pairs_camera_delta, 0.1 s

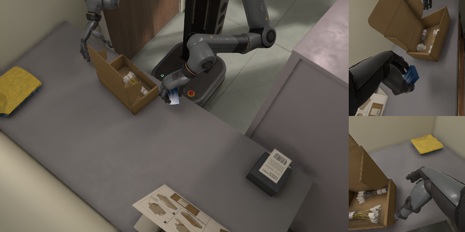R -333 -283 1304, 45 78 44, -88 48 5, 96, tips 17 -12 121, 29 104 124, 6 107 125, -18 107 121. L -6 -85 1166, 1 61 80, 99 -13 9, 37, tips 16 -18 123, 26 -72 124, 6 -71 124, -14 -66 121. Base. Camera 1146, 1 -45 -89

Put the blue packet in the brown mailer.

R: position x=-1 y=+0 z=+0 rotation rx=+0.0 ry=+0.0 rz=+0.0 thumb thumb_x=-1 thumb_y=+0 thumb_z=+0 index index_x=+0 index_y=+2 index_z=-1 middle middle_x=+0 middle_y=+0 middle_z=+0 ring ring_x=+0 ring_y=+0 ring_z=-1 | L: position x=-32 y=-39 z=+21 rotation rx=-0.1 ry=+5.2 rz=+7.5 grip=-15 thumb thumb_x=+1 thumb_y=-10 thumb_z=-1 index index_x=-1 index_y=+7 index_z=-1 middle middle_x=+0 middle_y=+2 middle_z=-1 ring ring_x=+0 ring_y=+0 ring_z=+0 | base forward=+0 left=+0 turn_left=+0.0
